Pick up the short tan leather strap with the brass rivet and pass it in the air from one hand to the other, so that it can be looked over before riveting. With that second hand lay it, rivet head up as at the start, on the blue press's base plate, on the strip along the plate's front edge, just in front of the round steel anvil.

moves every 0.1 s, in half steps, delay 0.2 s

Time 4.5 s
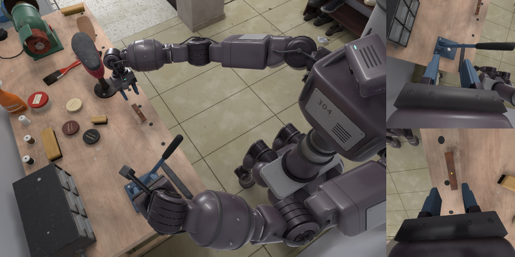C560 R419728418521593471418500442044e496684440 L459671301457575551577500564044e556676277

R500556500502500498500e492534537 L494562497e479588512
R496550498e492534541 L494552499e475590510
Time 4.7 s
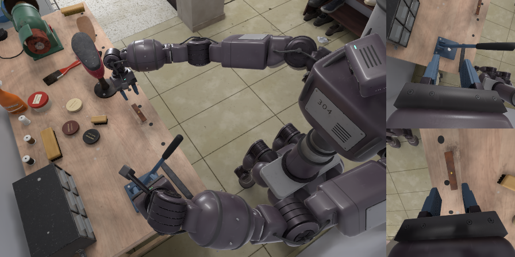C560 R419730419521593471418500442044e496686441 L458673301457575551577500564044e555681278

R498528500e494522542 L502528500e475576512
R502502500498500504500e499502534 L508500505498500504500e480544518
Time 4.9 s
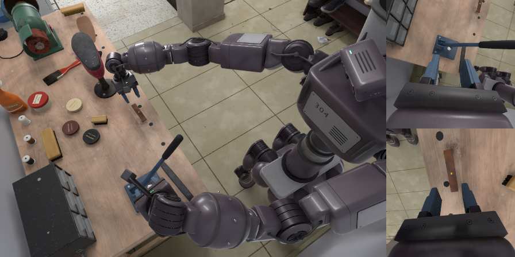C560 R419737418522594472418502442044e495690445 L457680301458574552577498564044e552690279

R502490500e502490518 L506488505e490512517
L504490504e497496510
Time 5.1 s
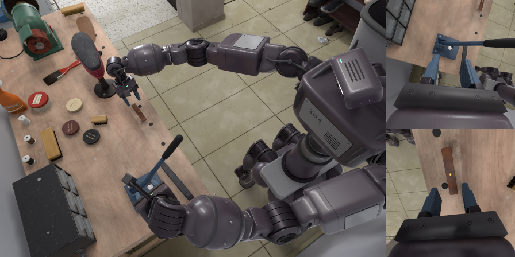C560 R419739418522594472418501442044e494691449 L458683301458574552577499564044e550696280

L502502500
hold
